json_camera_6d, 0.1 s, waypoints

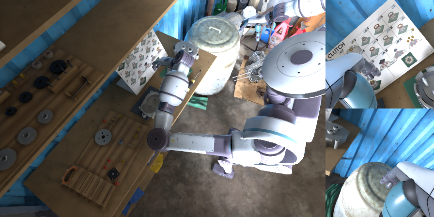R 619 -533 1369, 6 43 90, -68 -64 35, 119, tips 21 -14 152, 30 130 154, 6 130 155. L 14 -237 1260, -8 45 89, 83 52 -20, 119, tips 21 14 152, 34 -126 155, 9 -130 155. Base. Camera 1185, -5 -43 -90
{"right": {"position": [0.619, -0.533, 1.369], "rotation": [-0.729, 0.633, -0.259, -0.682, -0.642, 0.351], "gripper": 0.119, "thumb": [0.021, -0.014, 0.152], "index": [0.030, 0.130, 0.154], "middle": [0.006, 0.130, 0.155]}, "left": {"position": [0.014, -0.237, 1.260], "rotation": [0.555, -0.720, 0.417, 0.828, 0.525, -0.196], "gripper": 0.119, "thumb": [0.021, 0.014, 0.152], "index": [0.034, -0.126, 0.155], "middle": [0.009, -0.130, 0.155]}, "base": [0.000, 0.000, 0.000]}

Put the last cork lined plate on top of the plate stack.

{"right": {"position": [0.619, -0.533, 1.369], "rotation": [-0.729, 0.634, -0.258, -0.682, -0.642, 0.351], "gripper": 0.119, "thumb": [0.021, -0.014, 0.152], "index": [0.030, 0.130, 0.154], "middle": [0.006, 0.130, 0.155]}, "left": {"position": [-0.046, -0.164, 1.228], "rotation": [0.352, -0.885, 0.304, 0.936, 0.341, -0.092], "gripper": 0.119, "thumb": [0.021, 0.014, 0.152], "index": [0.034, -0.130, 0.153], "middle": [0.009, -0.130, 0.155]}, "base": [-0.001, 0.000, -0.001]}
